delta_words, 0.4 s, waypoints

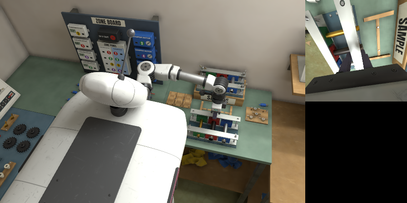R 250 1087 801, 0 100 0, 29 0 96, 29. Base. Camera 2034, -6 76 64, 100 8 0

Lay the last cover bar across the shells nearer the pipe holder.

R down 4 close 29
